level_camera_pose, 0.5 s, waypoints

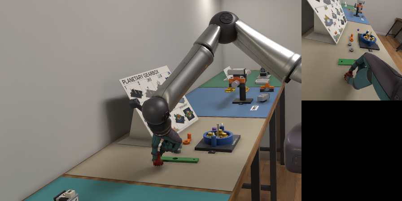R -7 420 1180, -32 91 27, 65 0 76, 5, tips 15 31 124, 16 59 125, 7 44 68, -10 40 60, -21 40 54. Camera 467, -2 20 98, 100 8 0
R498605545468591527565500576005t500500500i500500500m500500500r500500500l500500500

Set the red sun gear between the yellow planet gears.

R498599545469591528566500575000t500510497i502489497m500500495r499501496l500501497
